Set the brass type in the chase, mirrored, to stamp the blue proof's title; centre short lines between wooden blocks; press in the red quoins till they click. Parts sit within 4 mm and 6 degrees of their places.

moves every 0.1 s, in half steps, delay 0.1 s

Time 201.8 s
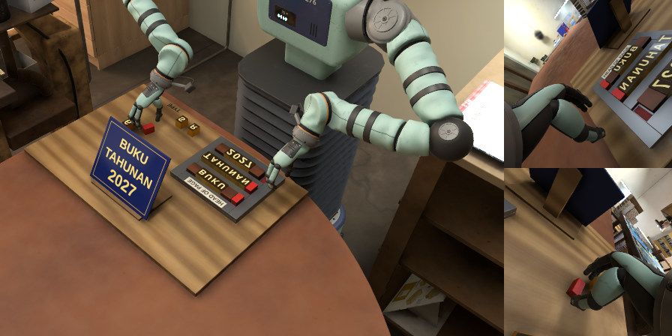C545 R446749534500600500418500443042t513512605i518567606m503567605e428675605 L537737471500600500574500568043t512488604i517433605m503433605e619673454

L559496414500510500500
L559498414500510500500
L559498414500510500500
L558498415502510501500
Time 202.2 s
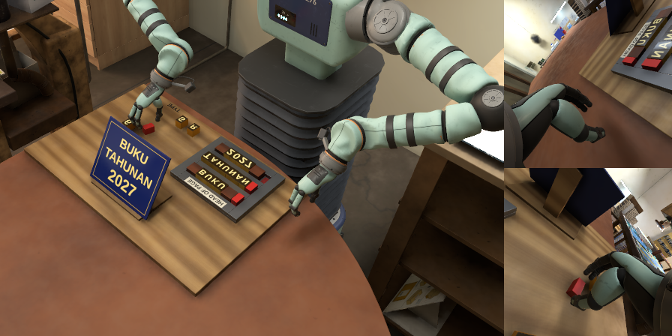C545 R446749534500600500418500443042t513512605i518567606m503567605e428675605 L550737451501600500579500562043t512488604i517433605m503433605e633656459

L550496425501508503500
L542496441499506502500
L528498461498506499500
L517498477
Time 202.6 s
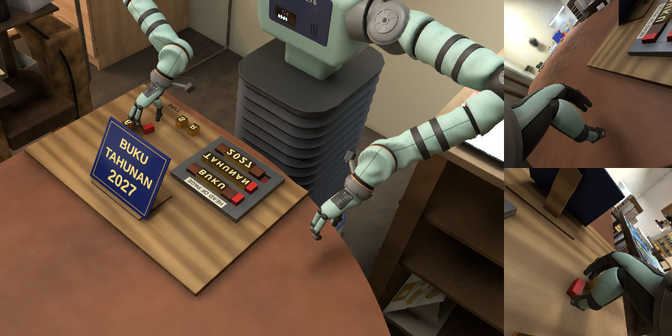C545 R446749534500600500418500443042t513512605i518567606m503567605e428675605 L560738437500600500582500557043t512488604i517433605m503433605e637649462

L508496490
L503496499500500500500
hold
hold
L499498502
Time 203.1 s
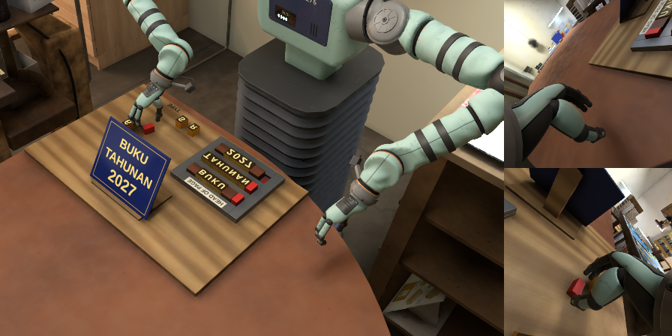C545 R446749534500600500418500443042t513512605i518567606m503567605e428675605 L561737436500600500582500557043t512488604i517433605m503433605e637648462

hold
R498498504
R496498503
hold
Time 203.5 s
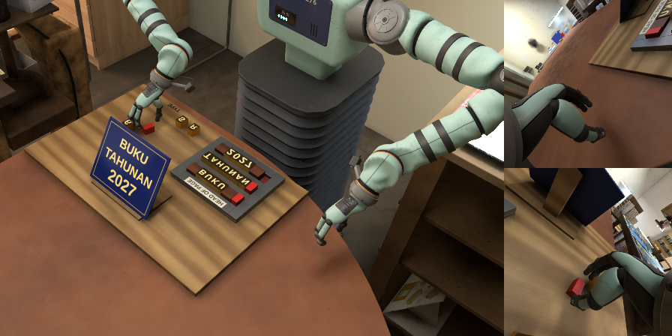C545 R446749534500600500418500443042t513512605i518567606m503567605e428674606 L561738436500600500582500557043t512488604i517433605m503433605e637649462

hold
hold
R499510502t500506500i500495500m500495500
R500522500
R502516501t500506500i500494500m500495500
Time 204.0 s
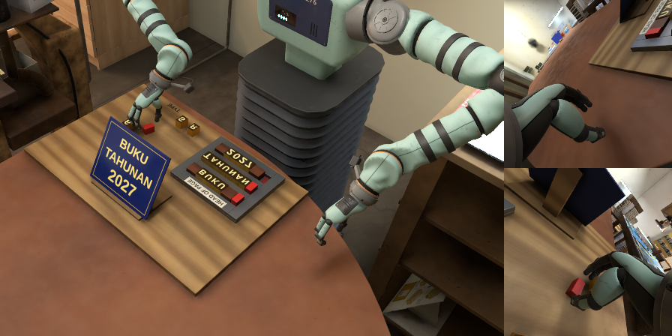C545 R445751534500600500418500443038t513514605i517565606m503565605e429676605 L561738436500600500582500557043t512488604i517433605m503433605e637649462

Rt500505500i500494500m500495500
Rt500504500i500494500m500495500
R500498500t500504500i500494500m500495500
Rt500499500i500499500m500495500
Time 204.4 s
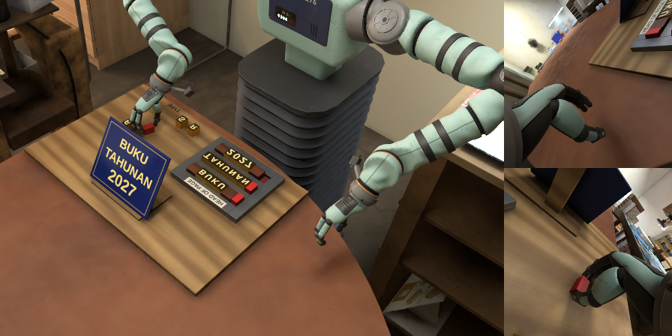C545 R446752534500600500418500443028t513519605i518559606m503559605e429677605 L561738436500600500582500557043t512488604i517433605m503433605e637649462

Rt500504499i500496499m500499500
R501496503t501510498i500494498m501499499
R501492503t501516496i500491497m501498498
R501472503m500496498e495480497
